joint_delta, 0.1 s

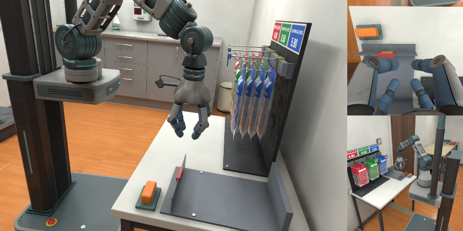R joints 69 -47 34 94 -1 52 -60, 519 -305 167, 1 1 -100, 77 64 1, 42, tips 0 -30 157, 31 0 157, 0 31 157, -31 0 157. Torso joints 573. Base. Camera 525 -979 489, -8 92 -38, 99 11 7

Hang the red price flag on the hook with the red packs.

R515526559479503456457500t500500500i501500500m500501500r500500500 B500500500
